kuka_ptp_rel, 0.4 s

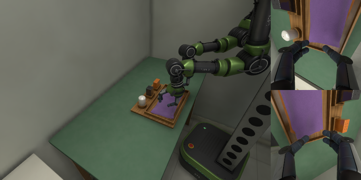R joints -61 16 75 12 -102 47, 340 205 896, 39 10 -91, 88 23 41, 36, tips 0 -27 145, 12 26 146, -12 26 147. L joints 45 -19 113 -9 -107 -32, 287 410 897, 39 11 -91, -89 -23 -40, 36, tips 0 27 146, 12 -26 147, -12 -26 147. Torso joints 771. Base. Camera -51 936 1467, 59 -52 -61, -69 -72 -5

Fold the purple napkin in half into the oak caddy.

R: PTP_REL {A1 0.12, A2 -0.22, A3 0.61, A4 -0.22, A5 0.06, A6 -0.32}
R: GRIP(36.4)
L: PTP_REL {A1 -0.10, A2 0.20, A3 0.18, A4 0.11, A5 -0.19, A6 -0.19}
L: GRIP(36.4)
